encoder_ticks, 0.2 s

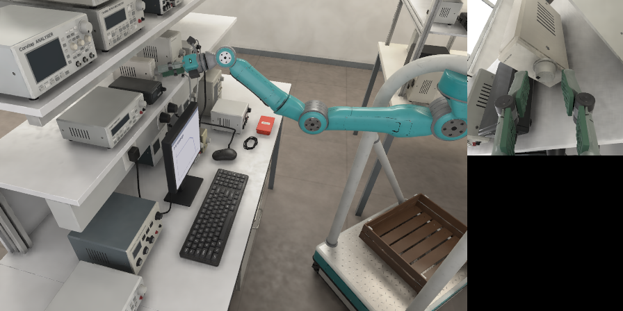R joints 45 75 50 22 -52 28, 1063 -657 1317, 86 -44 -24, -47 -54 -70, 36. Camera 1410 430 1842, -40 -66 -64, -87 50 2
2556,2899,2621,2295,1459,2366,36

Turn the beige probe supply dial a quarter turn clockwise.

2551,2861,2718,2256,1408,2357,36
